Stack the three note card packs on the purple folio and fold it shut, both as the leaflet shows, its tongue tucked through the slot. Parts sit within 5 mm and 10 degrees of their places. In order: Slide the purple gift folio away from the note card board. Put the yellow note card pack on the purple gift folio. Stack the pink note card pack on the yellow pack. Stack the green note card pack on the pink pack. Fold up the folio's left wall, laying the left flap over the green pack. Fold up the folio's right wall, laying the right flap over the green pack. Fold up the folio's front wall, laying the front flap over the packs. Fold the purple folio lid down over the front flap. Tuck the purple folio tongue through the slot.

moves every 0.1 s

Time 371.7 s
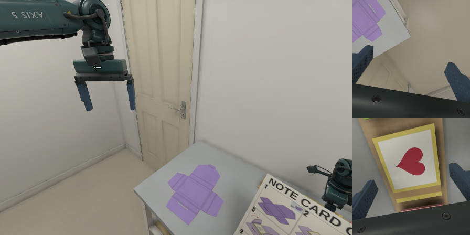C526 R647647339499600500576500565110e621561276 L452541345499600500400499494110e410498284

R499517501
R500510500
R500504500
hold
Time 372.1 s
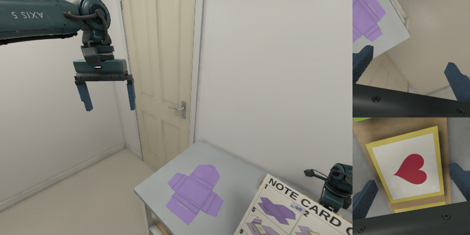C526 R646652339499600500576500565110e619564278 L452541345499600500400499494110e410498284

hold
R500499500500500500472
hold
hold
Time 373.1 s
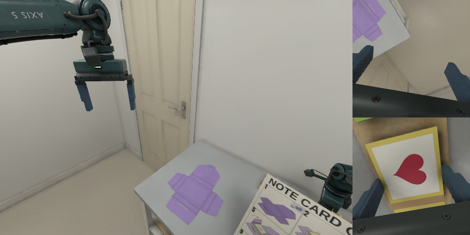C526 R646652339499600500576500565087e619564277 L452541345499600500400499494110e410498284

R494476503500499500500
R478475510
R461482519499498500500
R450489526
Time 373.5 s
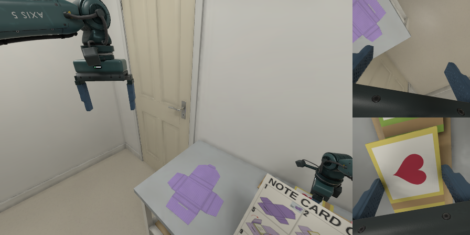C526 R635642345500600500575500566087e621557277 L452540345499600500400499494110e410498284

R444493529500498500500
R444494528500498500500
R444494528500498500500
R443494528500498500500
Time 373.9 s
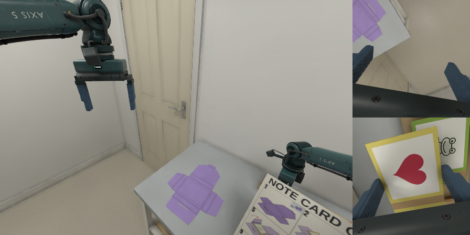C526 R610640357500600500573500568087e614557286 L452540345499600500400499494110e410498284

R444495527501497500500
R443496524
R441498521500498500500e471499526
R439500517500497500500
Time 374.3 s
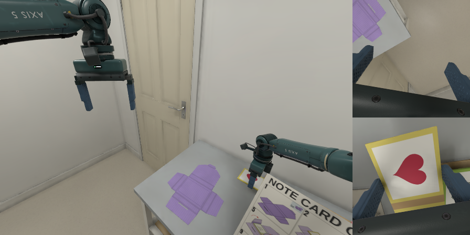C526 R585638367500600500571500571087e603557297 L452540345499600500400499494110e410498284

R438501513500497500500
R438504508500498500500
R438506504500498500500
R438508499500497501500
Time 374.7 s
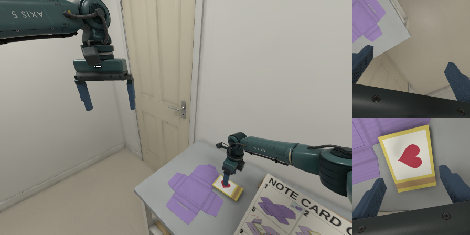C526 R561639370500600500568500573082e590559305 L452540345499600500400499494110e410498284

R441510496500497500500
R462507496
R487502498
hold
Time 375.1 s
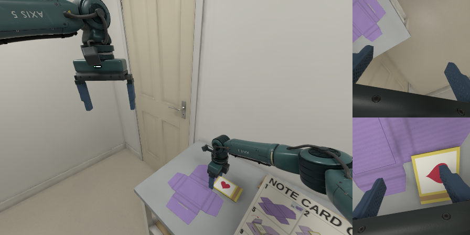C526 R545642369500600500566500575082e582561309 L452540345499600500400499494110e410498284

hold
hold
R508505500500500500524
R517511501501501501500
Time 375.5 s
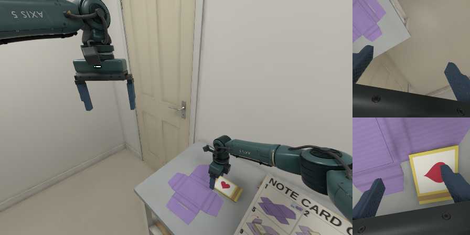C526 R547643369500600500567500575091e582561308 L452540345499600500400499494110e410498284

R526516501
R529518501501502501500
R527518501501502501500
R523518501501501501500
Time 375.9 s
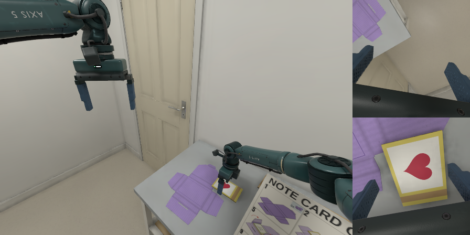C526 R559651370498600502568500573106e587565306 L452540345499600500400499494110e410498284

R513517501
R505516500
R499509500
hold
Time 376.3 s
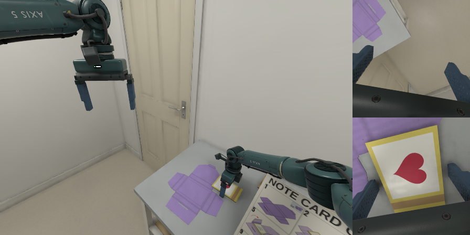C526 R561656370498600502569500573106e586568305 L452540345499600500400499494110e410498284

hold
R500501500
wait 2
R500501499500500500476
hold
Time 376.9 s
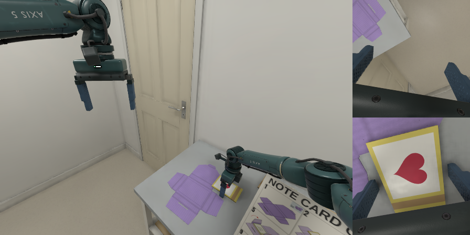C526 R561656370498600502568500573102e586568305 L452540345499600500400499494110e410498284

hold
hold
hold
hold
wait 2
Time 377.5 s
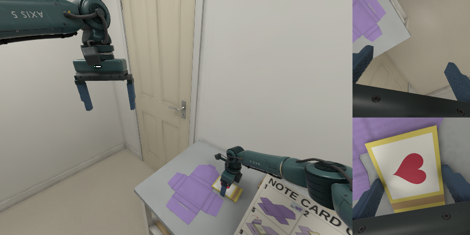C526 R561656370498600502568500573087e586568305 L452540345499600500400499494110e410498284

R501490501
R499478500499500499500
R491469500498499499500
R481469499498498498500
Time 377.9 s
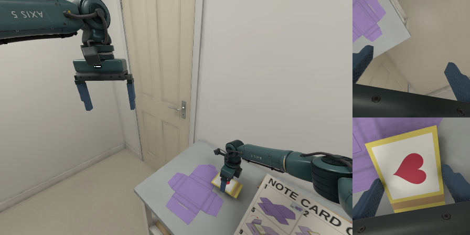C526 R558646369499600500568500574087e588564305 L452540345499600500400499494110e410498284

R464483497499498499500
R449499496500497500500
R442507495500497500500
R442507495500497500500
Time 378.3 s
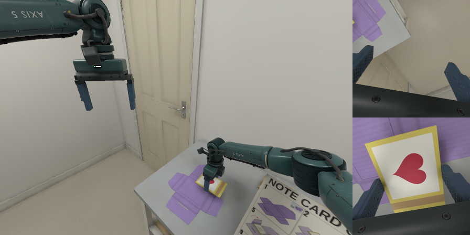C526 R537646367500600500565500576087e579563309 L452540345499600500400499494110e410498284

R447508496
R453509497501498500500
R469513498
R485516498500499500500
